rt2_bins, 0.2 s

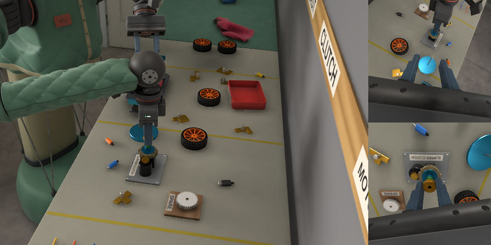R 799 -279 943, 0 0 -100, -70 72 0, 24. L 662 -130 1078, 52 -47 -72, -67 -75 0, 40. Camera 1427 -953 1646, -49 65 -58, 78 63 4

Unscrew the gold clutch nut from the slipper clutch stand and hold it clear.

0 128 128 128 128 128 211 210 128 128 128 128 128 128 162
